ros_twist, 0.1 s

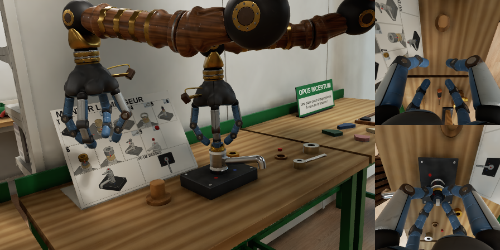R 494 56 142, 0 0 -100, 66 -75 0, 41, tips 0 -30 179, 30 0 178, 0 30 179, -29 0 179. L 589 387 219, 0 0 -100, -77 -64 0, 65, tips 0 43 179, 43 0 178, 0 -42 179, -43 0 179. Base. Camera -145 758 427, 71 -66 -24, -69 -72 -7

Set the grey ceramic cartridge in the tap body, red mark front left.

right_twist: {linear: {x: 0.008, y: -0.016, z: 0.137}, angular: {x: 0.00, y: 0.01, z: 0.09}}
right_gripper: {position: 0.066}
right_thumb: {thumb_x: 0.000, thumb_y: -0.027, thumb_z: 0.000}
right_index: {index_x: 0.000, index_y: 0.000, index_z: 0.000}
right_middle: {middle_x: 0.000, middle_y: 0.013, middle_z: -0.001}
right_ring: {ring_x: 0.000, ring_y: 0.000, ring_z: 0.000}
left_twist: {linear: {x: 0.000, y: 0.000, z: 0.000}, angular: {x: 0.00, y: 0.00, z: 0.00}}
left_gripper: {position: 0.065}
left_thumb: {thumb_x: 0.000, thumb_y: 0.000, thumb_z: 0.000}
left_index: {index_x: 0.000, index_y: 0.000, index_z: 0.000}
left_middle: {middle_x: 0.000, middle_y: 0.000, middle_z: 0.000}
left_ring: {ring_x: 0.000, ring_y: 0.000, ring_z: 0.000}
cmd_vel: {linear: {x: 0.000, y: 0.000}, angular: {z: 0.00}}
